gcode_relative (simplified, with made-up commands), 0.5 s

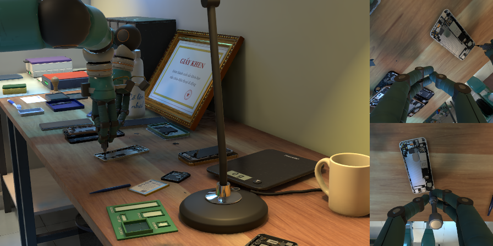R 515 -113 65, 0 0 -100, 6 -100 0, 4, tips 0 -11 145, 12 10 146, -12 11 145. L 581 20 56, -28 -12 -95, -70 -65 29, 0, tips 0 4 144, 12 -4 146, -12 -4 146. Base. Camera 172 -1256 391, 43 87 -25, 90 -45 -2

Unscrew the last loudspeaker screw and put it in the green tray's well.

T1 G91 G1 X0.9 Y-0.2 Z0.7 A0.0 B0.0 C0.0 S0.0
